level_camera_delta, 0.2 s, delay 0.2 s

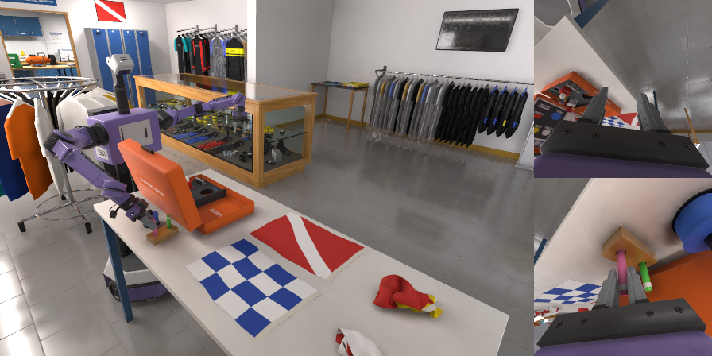R -455 695 1050, 56 82 14, -25 0 97, 19. L -160 520 1864, 5 88 -47, 99 0 10, 52. Base. Camera 776, 1 41 91, 100 -2 0

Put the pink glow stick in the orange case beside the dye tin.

R472464497500501501496 L500500500 B500500500
